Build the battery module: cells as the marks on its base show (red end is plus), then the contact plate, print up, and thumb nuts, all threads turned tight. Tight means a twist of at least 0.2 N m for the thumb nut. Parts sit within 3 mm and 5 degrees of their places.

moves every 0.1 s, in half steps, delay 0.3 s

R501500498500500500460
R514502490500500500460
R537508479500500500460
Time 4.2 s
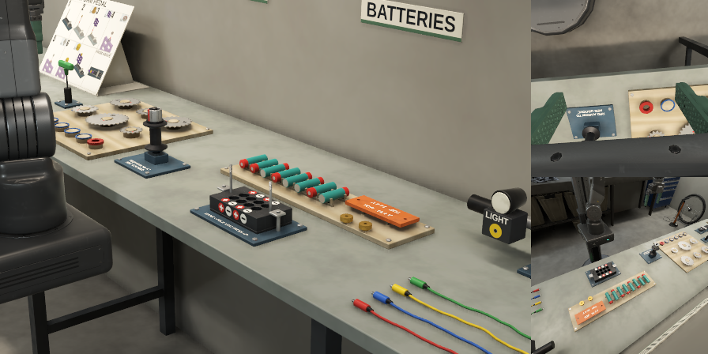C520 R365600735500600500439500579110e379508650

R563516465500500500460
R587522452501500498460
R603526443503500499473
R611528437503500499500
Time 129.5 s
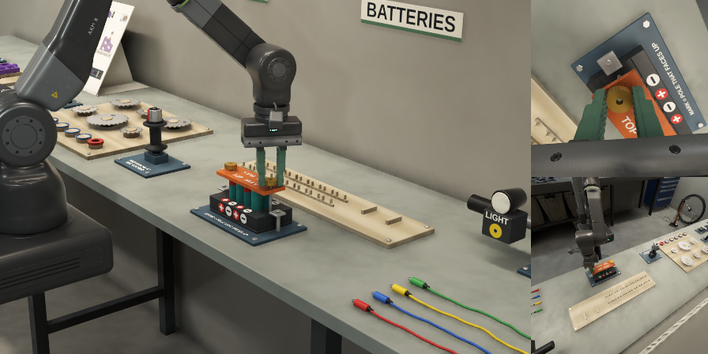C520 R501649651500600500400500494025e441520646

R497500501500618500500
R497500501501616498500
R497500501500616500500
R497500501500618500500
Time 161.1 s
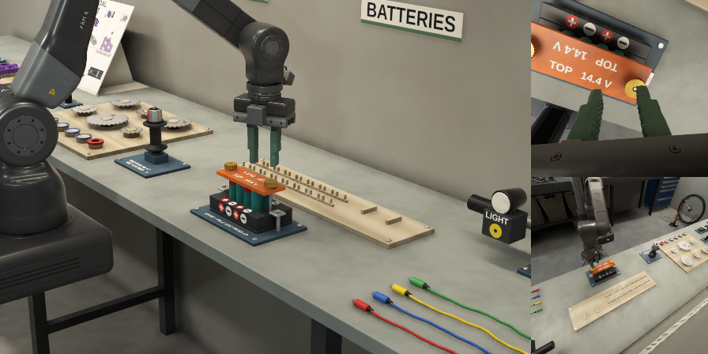C520 R497639656500600500594500466033e433516645

R484488516502396501500
R486490516500396500500
R486490516500396500500
R486492514500396500500
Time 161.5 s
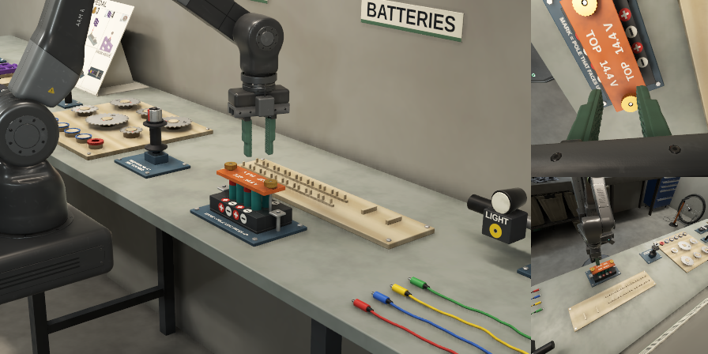C520 R495636659500600500590500543033e429514645

R486494514499396502500
R486496514499396502500
R486496514502396501500
R486496514502396501500
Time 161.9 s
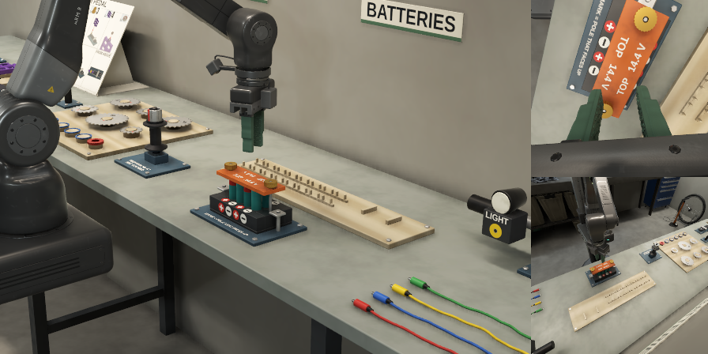C520 R492634663500600500532500595033e426513646

R486498514500396500500
R486500514500396500500
R486500514500396500500
R488500515500396500500
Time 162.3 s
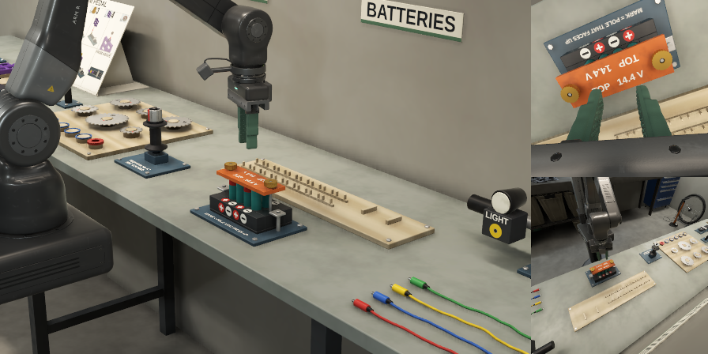C520 R489634667500600500446500584033e424513647

R488502515500396500500
R487504512500398500500
R487506512500398500500
R487508512499396502500
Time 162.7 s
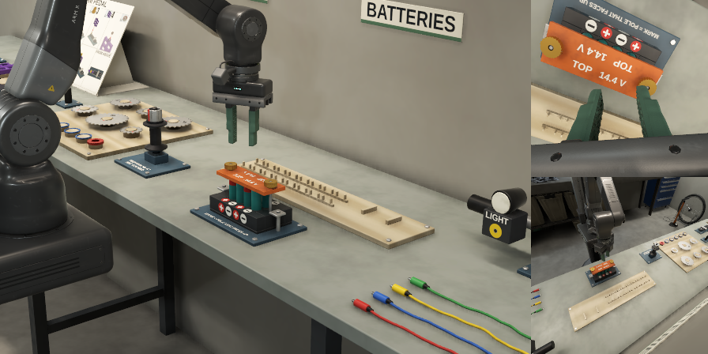C520 R487634670500600500405500530033e423512647

R487510512499396502500
R489514513502396501500
R489516513502396501500
R490520511500396500500
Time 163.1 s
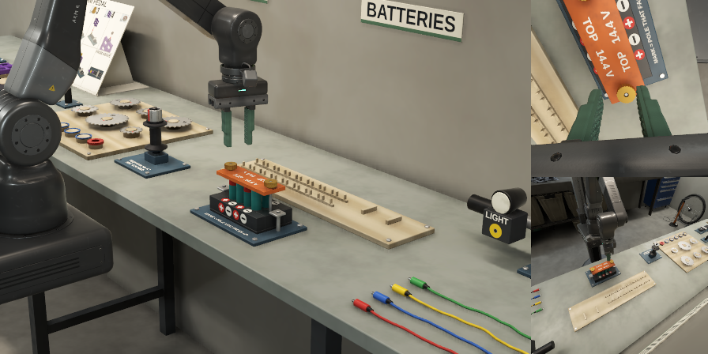C520 R484636673500600499411499454033e422513649

R490524511500396500500
R490530509500402500500
R491534507500416500500
R494538504502446501500
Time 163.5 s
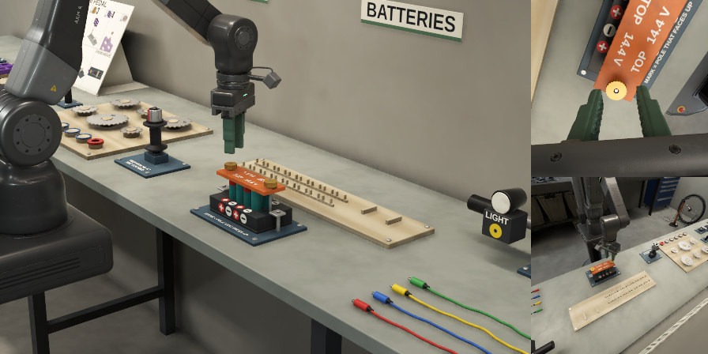C520 R482640676500600500471500404033e423514652

R497536501502474501477
R498522499500490500500
hold
R496500499
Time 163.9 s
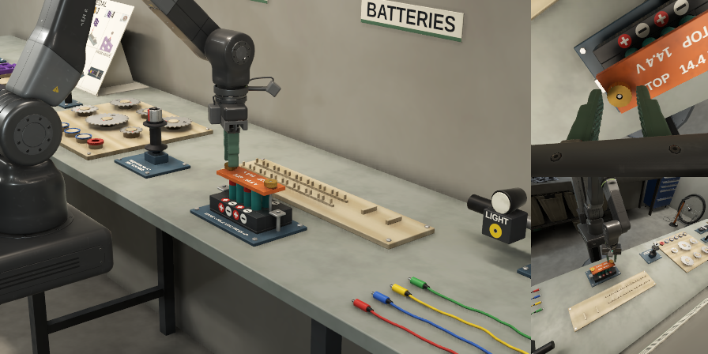C520 R481648677500600500523500403033e427516656

hold
hold
R496500499500532500500
R496500499500566500500
R496500499500590500500
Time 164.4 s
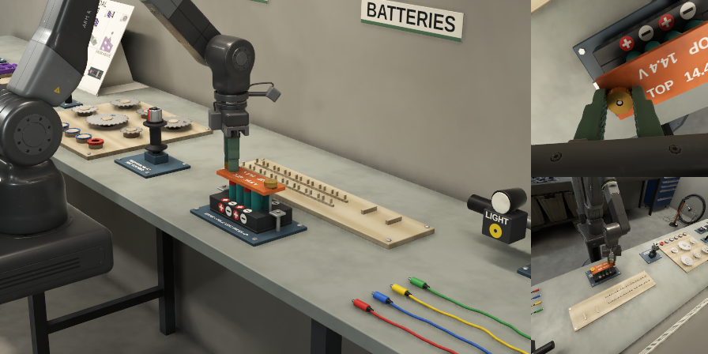C520 R481650677500600500526500403025e429518657

R496500501501606498500
R497500501501612498500
R497500501500614500500
R497500501500616500500
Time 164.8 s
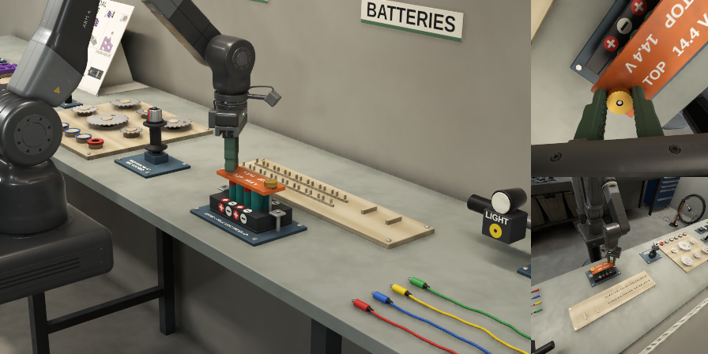C520 R481650677500600500475500403025e429518657

R497500501500616500500
R499500502500614500500
R500498500501612498500
R500498500501614498500
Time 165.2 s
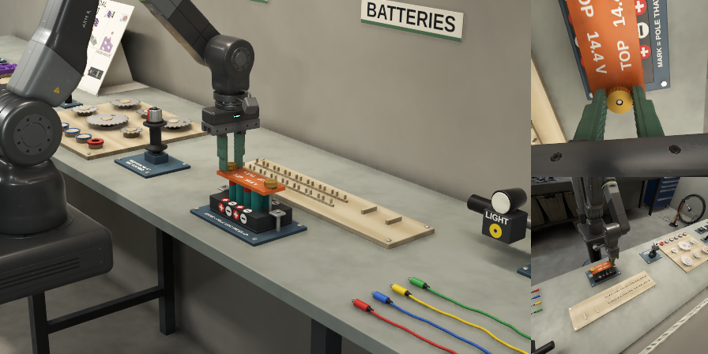C520 R481650677500600500411500455025e429518657

R500498500500614500500
R500498500500614500500
R498500499500614500500
R499500497500614500500
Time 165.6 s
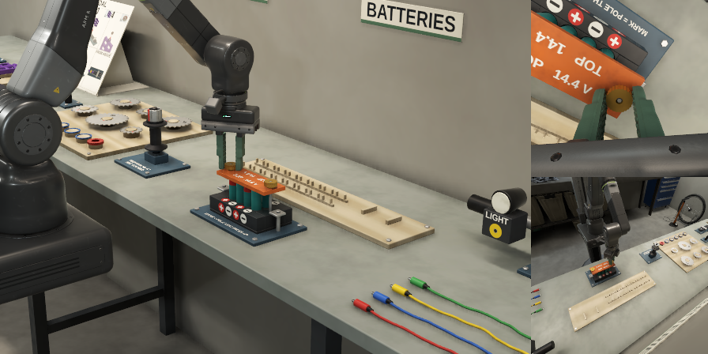C520 R481650677500600500407500537025e429518657

R496500499500614500500
R498498499499612497500
R498498499501614498500
R498498499500614500500
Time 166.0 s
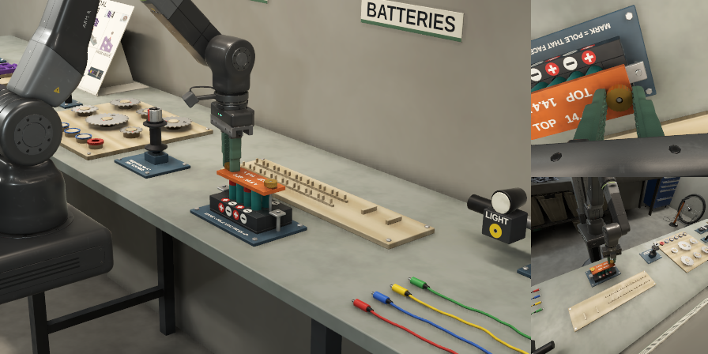C520 R481650677500600500467500594025e429518657

R497498501500614500500
R497500501501614498500
R500500500501612498500
R500498500500614500500
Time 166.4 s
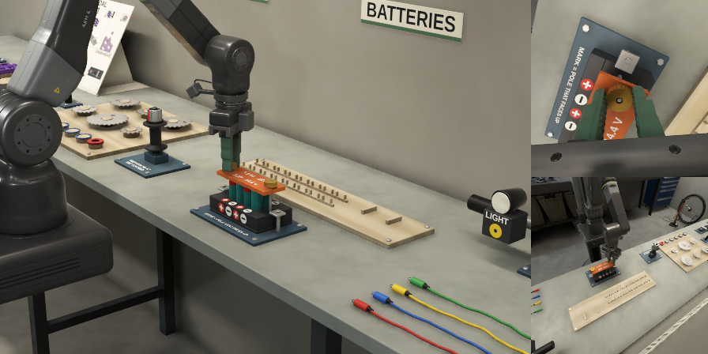C520 R481650677499600499549501587025e429518657

R500498500500610500500
R500498500501590498500
R500500500501564498500
R500500500500534500500
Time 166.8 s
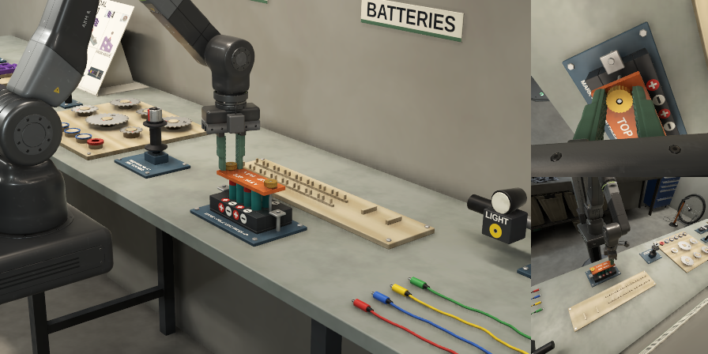C520 R481650677499600500598501521026e429518657

R500500500500514500500
hold
hold
R499500497500502500510
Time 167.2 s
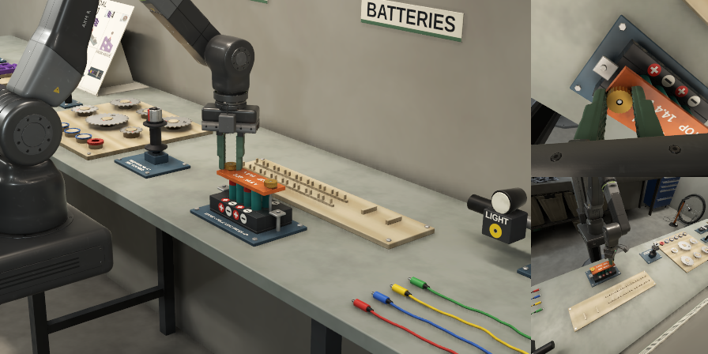C520 R481650677499600500598500482024e429518657

R499500497500502500509
hold
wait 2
R498498499
R498494499
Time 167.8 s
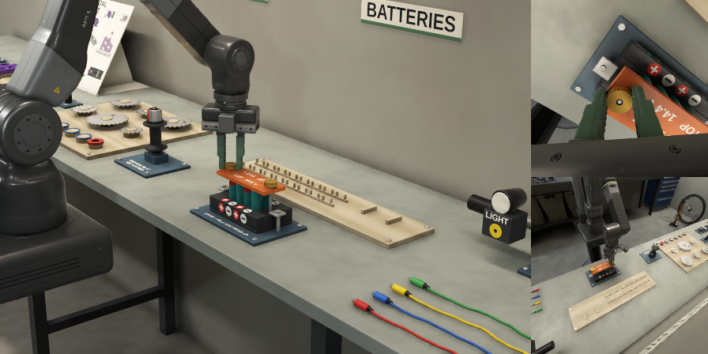C520 R481650677499600500598500481034e429518657

R498480499
R498462499500500500537
R498440499
R498424499
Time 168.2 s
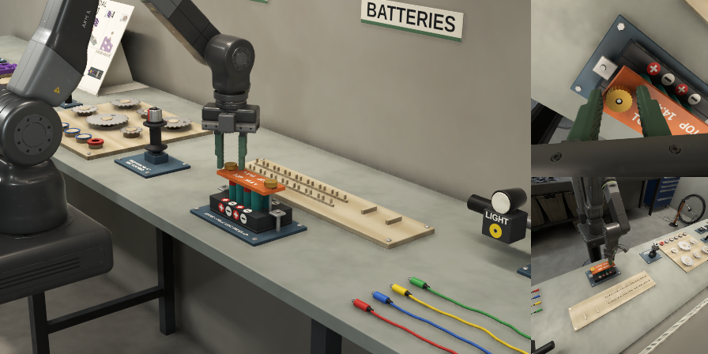C520 R481649677499600500598501481033e429517657

R498416499
R498416499
R498428499
R499446497
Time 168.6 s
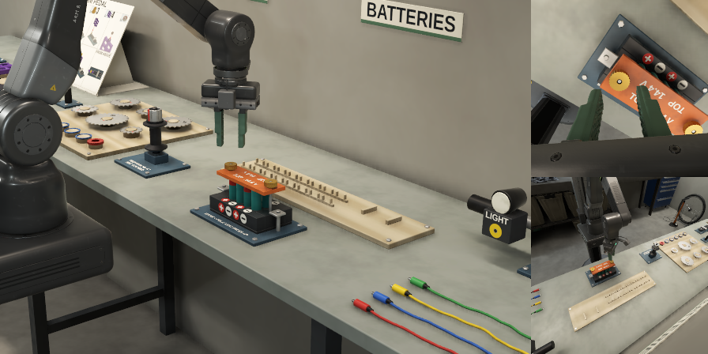C520 R481635677499600500598501481042e422513651

R499472497
R500492500
hold
hold
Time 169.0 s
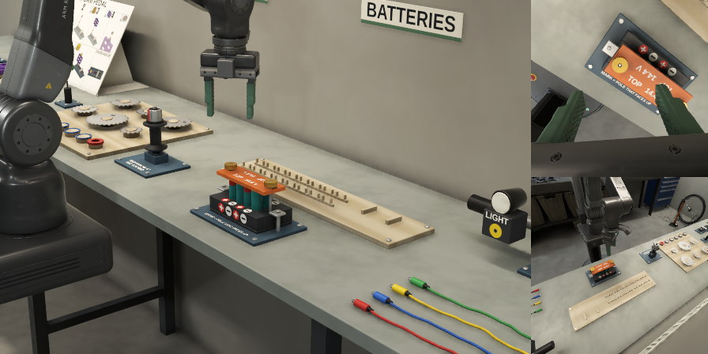C520 R481621677500600500598500481070e413509645

hold
hold
hold
hold
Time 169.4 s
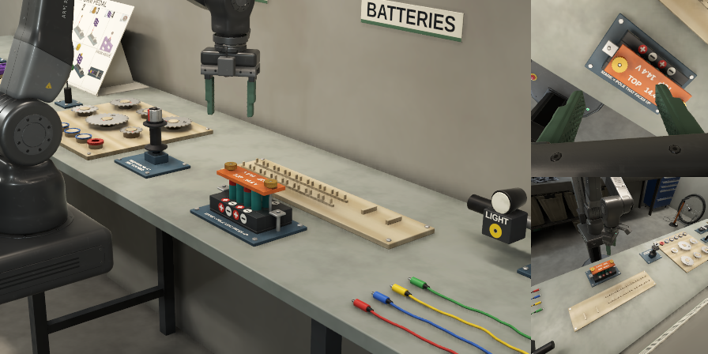C520 R481621677499600500598501481070e413509645

hold
hold
hold
hold
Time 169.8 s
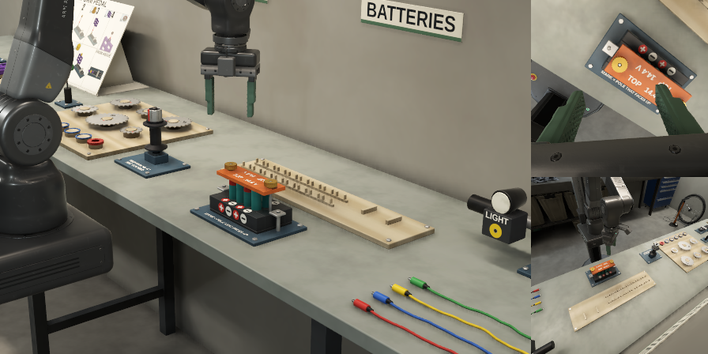C520 R481621677499600500598501481070e413509645

hold
hold
hold
hold
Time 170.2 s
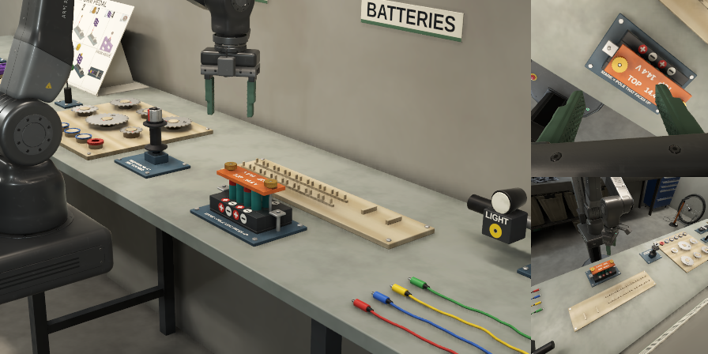C520 R481621677499600500598501481070e413509645

done
